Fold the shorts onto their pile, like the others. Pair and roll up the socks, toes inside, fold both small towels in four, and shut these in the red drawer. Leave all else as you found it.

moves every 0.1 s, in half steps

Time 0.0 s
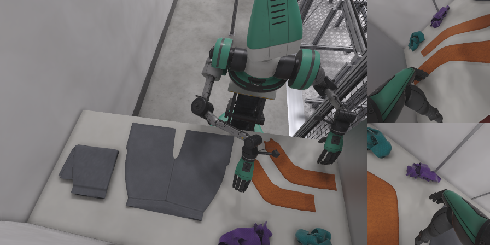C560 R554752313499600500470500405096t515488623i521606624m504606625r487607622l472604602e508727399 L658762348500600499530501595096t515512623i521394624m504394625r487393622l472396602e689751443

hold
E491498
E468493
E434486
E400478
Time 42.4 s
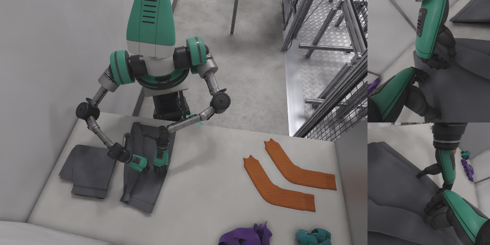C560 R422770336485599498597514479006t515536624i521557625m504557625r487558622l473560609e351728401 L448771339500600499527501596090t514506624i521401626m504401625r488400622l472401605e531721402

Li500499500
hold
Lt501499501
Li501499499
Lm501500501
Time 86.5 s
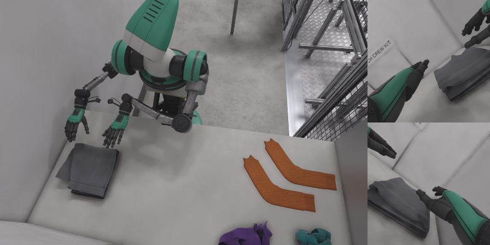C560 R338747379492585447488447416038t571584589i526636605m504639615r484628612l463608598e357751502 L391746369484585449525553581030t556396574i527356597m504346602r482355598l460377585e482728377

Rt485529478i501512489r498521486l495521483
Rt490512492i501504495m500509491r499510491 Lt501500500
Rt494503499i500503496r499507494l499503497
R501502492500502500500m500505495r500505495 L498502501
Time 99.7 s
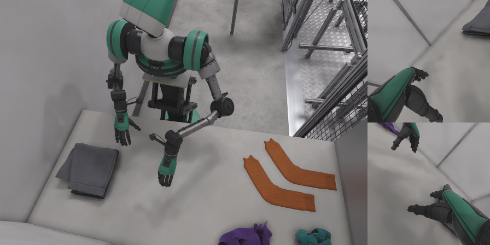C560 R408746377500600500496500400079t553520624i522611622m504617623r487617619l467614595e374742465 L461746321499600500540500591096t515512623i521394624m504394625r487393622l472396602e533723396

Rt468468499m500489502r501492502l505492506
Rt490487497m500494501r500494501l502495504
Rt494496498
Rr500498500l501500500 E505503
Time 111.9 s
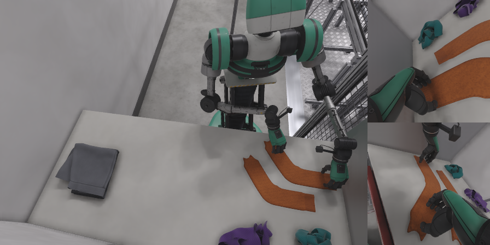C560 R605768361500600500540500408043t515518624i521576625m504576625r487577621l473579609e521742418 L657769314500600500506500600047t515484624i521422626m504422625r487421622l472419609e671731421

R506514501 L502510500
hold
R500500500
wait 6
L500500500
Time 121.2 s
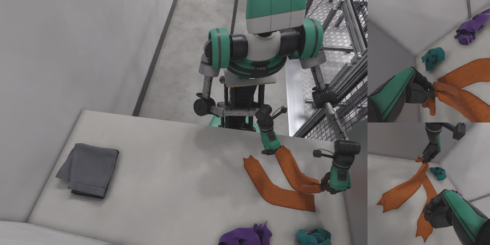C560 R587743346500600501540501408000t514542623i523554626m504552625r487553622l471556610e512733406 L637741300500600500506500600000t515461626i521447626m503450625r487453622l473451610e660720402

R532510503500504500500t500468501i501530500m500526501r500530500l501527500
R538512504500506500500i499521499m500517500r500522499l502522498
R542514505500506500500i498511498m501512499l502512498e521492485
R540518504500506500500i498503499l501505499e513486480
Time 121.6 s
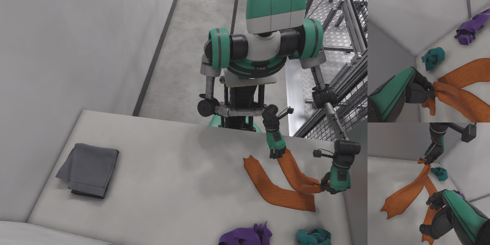C560 R595746347500600501536501407053t514512624i522582626m504578626r487582622l472583610e517733405 L638741300500600500506500600000t515461626i521447626m503450625r487453622l473451610e660720402

R540520504498506500500e518492489
R540522506498508500500
R538524506500508500500t501501501i500499500
R536526506500506500500 L500500500
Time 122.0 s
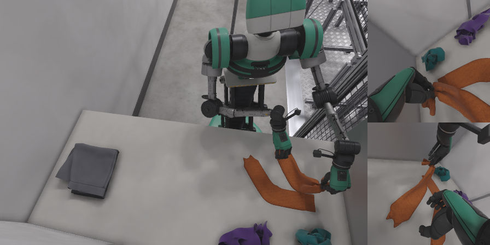C560 R603750348500600500532501405057t515510624i521583626m504582626r487582622l472585609e522733403 L637741300500600500506500600000t515461626i521447626m503450625r487453622l473451610e660720402

R534528505500506500500
R532530503498506500500
R532530505498506500500
R532532505500506498500
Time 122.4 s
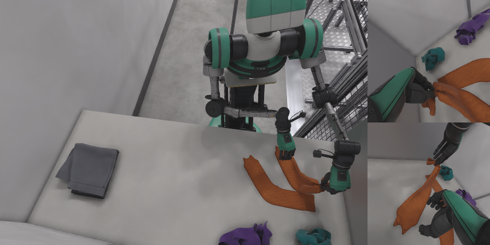C560 R610757348499600500527500404056t515511625i521582626m504582626r487582622l472585609e528733404 L637741300500600500506500600000t515461626i521447626m503450625r487453622l473451610e660720402

R529532507500506498500
R526534504500506500500
R520538503500506500500
R516540502500506500500
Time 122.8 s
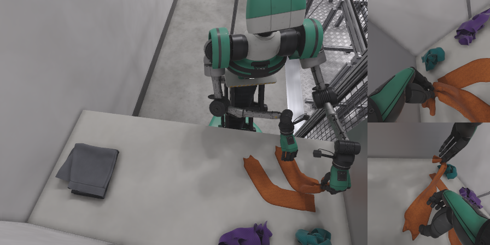C560 R615764349500600500523501403056t515511625i521582626m504582626r487582622l473585609e533734406 L637741300500600500506500600000t515461626i521447626m503450625r487453622l473451610e660720402

R508538503
R502532502
R498524500
R500516500
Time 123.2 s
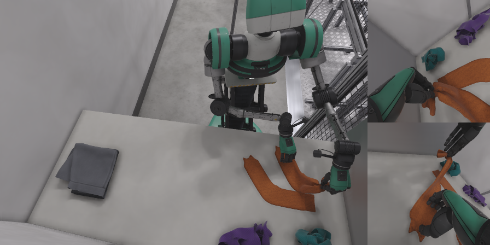C560 R616771349500600500522501402056t515511625i521582626m504582626r487582622l473585609e533736408 L637741300500600500506500600000t515461626i521447626m503450625r487453622l473451610e660720402

hold
hold
hold
hold
R498502500
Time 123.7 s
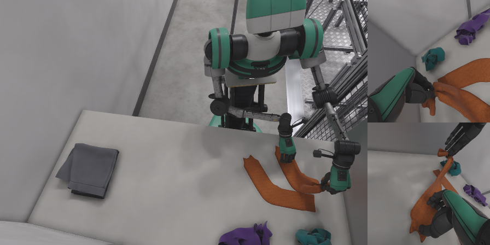C560 R616772350500600500522500402056t515511625i521582626m504582626r487582622l473585609e533736408 L637741300500600500506500600000t515461626i521447626m503450625r487453622l473451610e660720402

R498506500
R500508500
R500506500
R500506500
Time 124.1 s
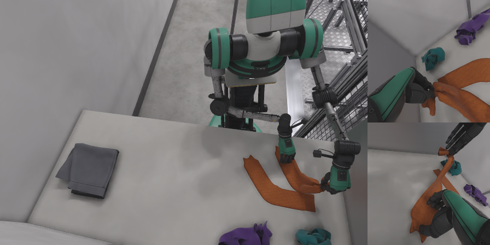C560 R616773349500600500522500402055t515511625i521582626m504582625r487582622l473585609e533736409 L637741300500600500506500600000t515461626i521447626m503450625r487453622l473451610e660720402

R500508502
Rm500501500
hold
Rt500500499
hold
Ri499501500
hold
Rt500504501i500496500m500497501r500496500l500497500
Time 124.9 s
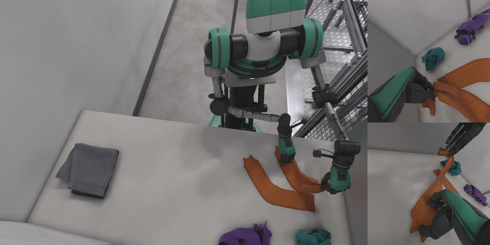C560 R616773349500600499522500402056t515511624i521582625m504582625r487582622l473585609e533736409 L637741300500600500506500600000t515461626i521447626m503450625r487453622l473451610e660720402

Rt500505501m500495501r500495500l500496500
Rt500505500i500495500r500495500l500496500
Rt500504500i500495500m500495500r500495500l500496500
Rt500504500i500495500m500495500r500495500l500496500
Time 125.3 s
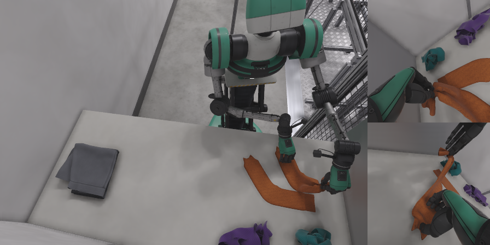C560 R616773349500600499522499402046t515516624i521578625m504578625r487577622l473580609e533736409 L637741300500600500506500600000t515461626i521447626m503450625r487453622l473451610e660720402

Rt500504500i500495500m500495500r500495500l500496500
Rt500504500i500495500m500495500r500495500l500496500
Rt500505500i500495500m500495500r500495500l500496500
R498508500i500495500m500496500r500495500l500496500
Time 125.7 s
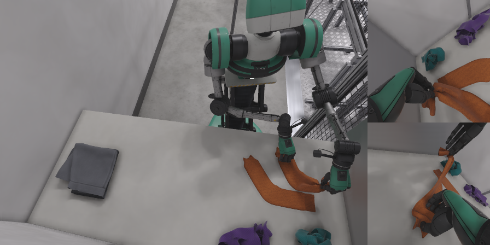C560 R616773349500600500522500402037t515520625i521572626m504571625r487570622l472575609e533736409 L637741300500600500506500600000t515461626i521447626m503450625r487453622l473451610e660720402

Rt500505500i500494500m500496501r500495500l500496500
Rt500505500i500494500m500496501r500495500l500495500
Rt500505500i500494500m500495500r500495500l500495500
R500506502t500506500i500494500m500495500r500495500l500495500
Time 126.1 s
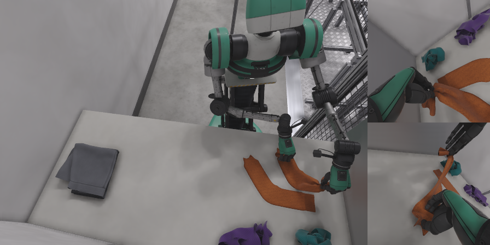C560 R616773349500600500522500402026t515525625i521566626m504566625r487564622l472569609e533736409 L637741300500600500506500600000t515461626i521447626m503450625r487453622l473451610e660720402

Rt500506500i500494500m500495500r500495500l500494500
Rt500506500i500494500m500495501r500495500l500494500
R498508502t500506500i500494500m500495500r500495500l500494500
Rt500506500i500494500m500495500r500494500l500494500
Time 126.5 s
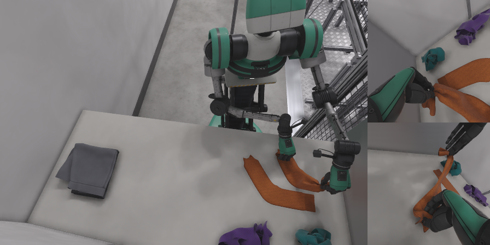C560 R616773349500600500522500402014t515531625i521560626m504560625r487558622l472562609e533736409 L637741300500600500506500600000t515461626i521447626m503450625r487453622l473451610e660720402

Rt500506500i500493500m500495500r500494500l500494500
R498506502t500506499i500493499m500495500r500494500l500494500
Rt500507499i500492499m500495500r500494500l501494500
Rt500507499i500493498m500495500r500495500l501494500
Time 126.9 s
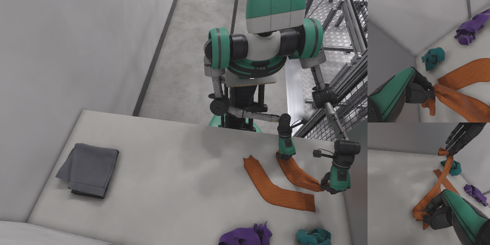C560 R616773349500600500522500402002t515536625i521553626m504553625r487550622l472554610e533736409 L637741300500600500506500600000t515461626i521447626m503450625r487453622l473451610e660720402

R500508502t500503499i500497499m500495500l501495500
Rt500502499i500499499m500494500
Rt501514495i499492497m500497498
R497506504t503529489i498484494m501495496
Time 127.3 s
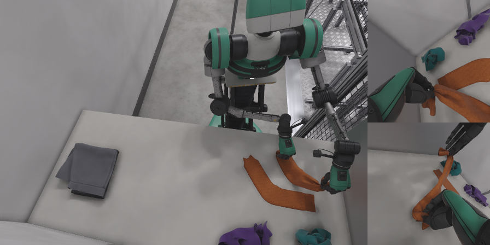C560 R616773349500600500522500402000t515535625i521552626m504549626r487547622l473549610e534736409 L637741300500600500506500600000t515461626i521447626m503450625r487453622l473451610e660720402

Rt505541479i498478490m501492494
R498506502t505541478i499476488m501490494
hold
R500508500
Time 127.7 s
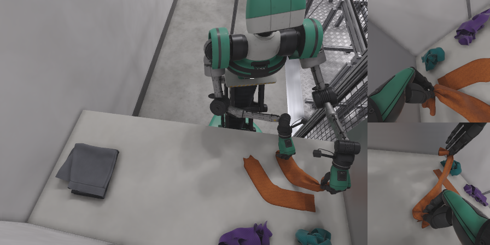C560 R616773349500600500522500402000t515539625i521552626m504550625r487547622l473549610e533736409 L637741300500600500506500600000t515461626i521447626m503450625r487453622l473451610e660720402

hold
hold
Ri497477489
R500506502
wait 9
R500508500
hold
R498506502
hold
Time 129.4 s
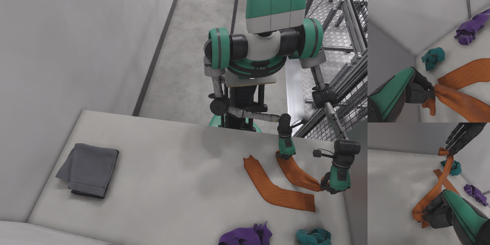C560 R616773349500600500522500402000t515539624i522551626m504550625r487547622l473549610e533736409 L637741300500600500506500600000t515461626i521447626m503450625r487453622l473451610e660720402

hold
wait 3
R498494502500500500500 L498496500498500500500
R496480501498500500500 L496492497496500499500
R490462498498498500500 L494486497494500501500
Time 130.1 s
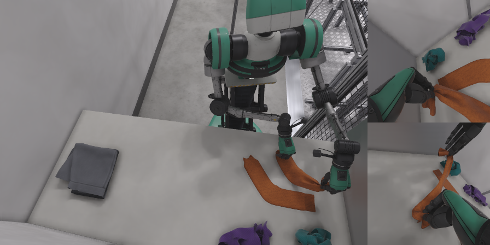C560 R616772350500600499522499402000t515539624i522551626m504551625r487547622l473549610e533736409 L637741300500600499506501600000t515461626i521447626m503450625r487453622l473451610e660720402

R488446498496496499500 L492482497492500501500
R484438498 L490484496490500500500
R484438496496498499500 L489488494490500500500
R483440493496496499500 L487494492492500501500
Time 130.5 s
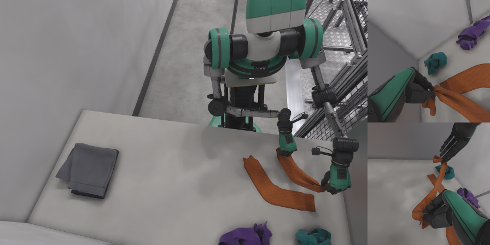C560 R613760349501600497524497403000t515539624i522551626m504551625r487547622l473549610e531735407 L635737298500600492506508600000t515461626i521447626m503450625r487453622l473451610e660721403

R479442493496496499500 L485498490494500501500
R473446490496496499500 L485502490496500501500
R470450487494496499500 L482500485494500501500
R460460482492494499500e461492488 L478500482494500499500
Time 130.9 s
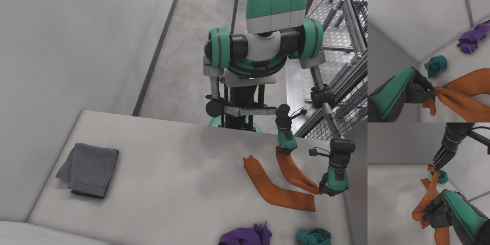C560 R608749347502600493527493404000t515539624i522551626m504551625r487547622l473549610e527734404 L632737296499599488506512599000t515461626i521447626m503450625r487453622l473451610e658721402

R451474478492494497500e451494492 L473500480492500499500
R445484473492494497500 L473500478492498501500
R446490471492494497500 L473500476494500501500
R448492470492494497500 L477502478494500501500
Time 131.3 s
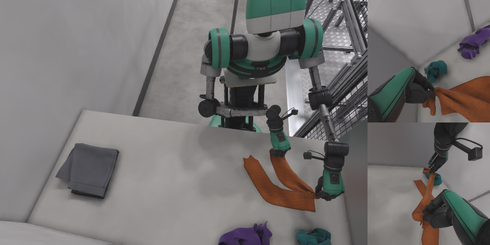C560 R597744341504599488531487406000t515540624i522551626m504551625r487547622l473549610e517733404 L627738291499599484506516599000t515461626i521447626m503450625r487453622l473451610e654720400

R448494468494494497500 L479502479494500499500
R449496466494496499500 L479502480494500499500
R449496466494496499500 L479500479494500501500
R449496466494496497500 L479502480
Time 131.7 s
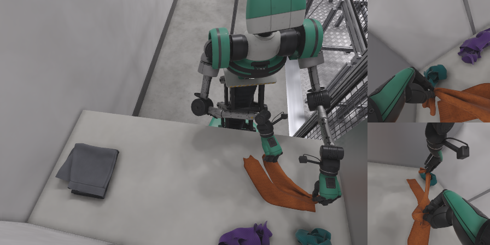C560 R587743334506598484534483408000t515540624i522551626m504551625r487547622l473549610e507732405 L622738286499598480506520598000t515461626i521447626m503450625r487453622l473451610e650719397

R449496466494496497500 L479504480496500499500e492486489
R449498466494496497500 L481504481494500499500e498484488
R449498466494496497500 L483502479e496484487
R451498466494498499500t506539478i496476488m501489494 L483502481496500501500e488486488
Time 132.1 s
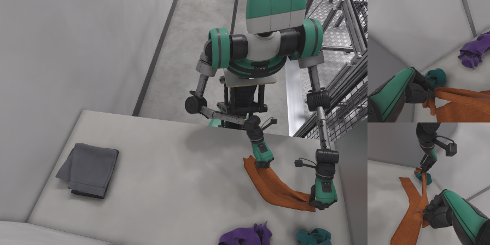C560 R576743327508598480537478409000t515540624i522551626m504551625r487547622l473549610e499730407 L618739282499597477506523597000t515461626i521447626m503450625r487453622l473451610e649716395

R451498464494498499500 L481502481496500501500e483488489
R455498467 L482502483
R460500473496498497500t506539478 L486504484496500499500
R469498479496498497500 L488504488
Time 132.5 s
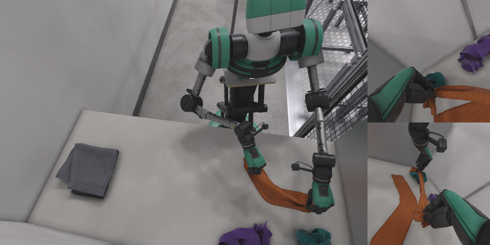C560 R567742320510597477538475411000t514540624i522551626m501551625r487547622l473549610e494727408 L614740278498597475506525597000t515461626i521447626m503450625r487453622l473451610e645713393

R478500484498498500500 L493502491
Rm504488494
hold
hold
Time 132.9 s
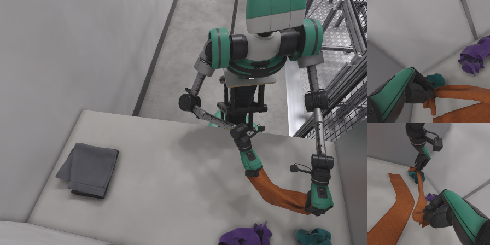C560 R564743318510597477538475411000t514541624i522551626m505552626r487547622l473549610e492727408 L613740277499597475506525597000t515461626i521447626m503450625r487453622l473451610e644712392

hold
hold
hold
hold
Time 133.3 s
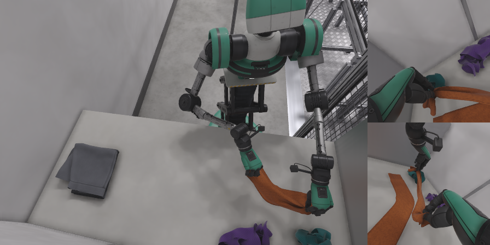C560 R564743318510597477538475411000t515541624i523551626m507552626r487547622l473549610e492727408 L614740277499597474506526597000t515461626i521447626m503450625r487453622l473451610e644713392

hold
hold
hold
hold
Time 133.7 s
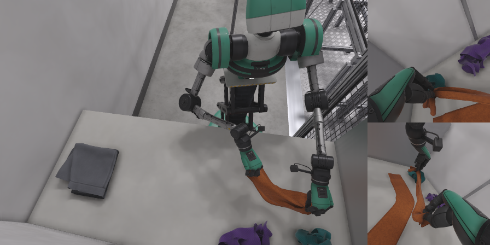C560 R564743318510597477538475411000t515541624i523551626m507552626r487547622l473549610e492727408 L614740277499597475506526597000t515461626i521447626m503450625r487453622l473451610e644713392

hold
hold
hold
hold
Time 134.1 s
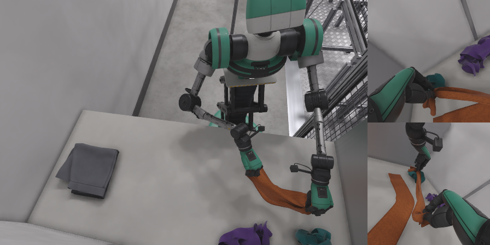C560 R564743318510597477538475411000t515541624i523551626m507552626r487547622l473549610e492727408 L614740277499597475506526597000t515461626i521447626m503450625r487453622l473451610e644713392

R496506497 L496506497
R495514493 L495514495502500500500
R493524491504500501500 L491524493
R493532491 L493532493504500501500
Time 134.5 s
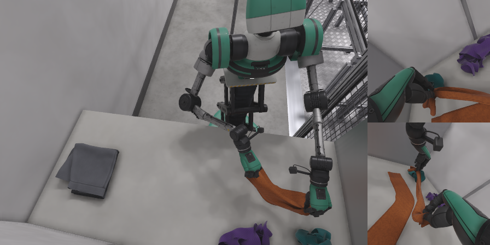C560 R563745317510597478538476411000t515541624i523551626m507552626r487547622l473549610e492727409 L612743276498597475506525597000t515461626i521447626m503450625r487453622l473451610e642712391

R495534493504498503500 L495536493506500499500
R499536496506498503500 L496536497506500499500
R504536501508500503500 L502534502506500499500
R507534507508500503500 L507536509508500499500
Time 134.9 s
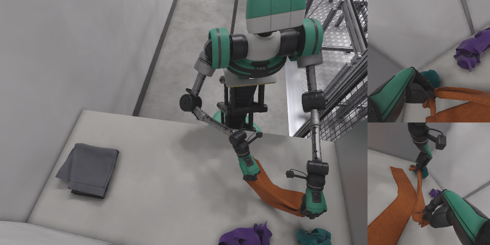C560 R563753316508598482539480410000t515541624i523551626m507552626r487547622l473549610e494728408 L612750275499598480506520598000t515461626i521447626m503450625r487453622l473451610e639710390

R512530514508500503500 L512530514508500499500
R517526519508500503500 L515528519508500499500
R519524523508500503500 L519526521508500501500
R519522523507500505500 L519524521508500501500
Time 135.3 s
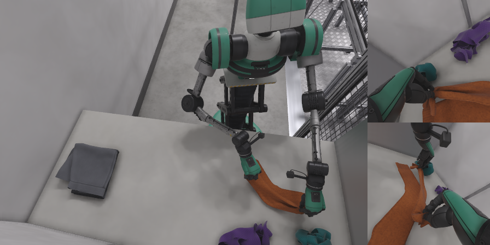C560 R566759320506599487540486409000t515541624i523551626m507552626r487547622l473549610e496729409 L615757279499599486506514599000t515461626i521447626m503450625r487453622l473451610e641712392

R519522521507500505500 L519524521508500499500
R519524521508500503500 L519524521508500499500
R519524521508500503500 L519526523508502499500
R519524521508500503500e509504497 L519524523508502499500
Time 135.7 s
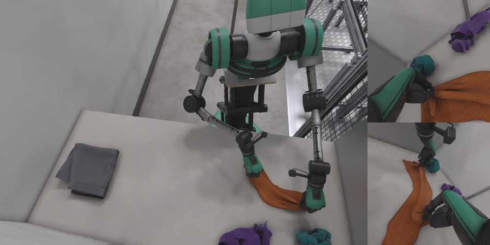C560 R569764324503600492540492409000t515541624i523551626m507552626r487547622l473549610e498731409 L619762284499600491506509599000t515461626i521447626m503450625r487453622l473451610e644715394

R521524521508500503500 L519524521508502499500
R519522521508500503500 L517524521508504499500
R517518521506500503500 L517520521508504499500
R515516519506500503500 L515516519508502499500
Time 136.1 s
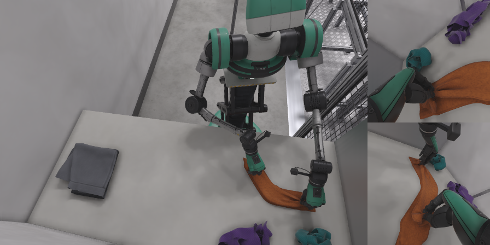C560 R573769329501600497540497408000t515541624i523551626m507552626r487547622l473549610e500732409 L622767288500600497509503600000t515461626i521447626m503450625r487453622l473451610e646718396

R512512514 L512512514
R509508509504500501500 L509508509
L505504505502500500500
R502502502 L502502502
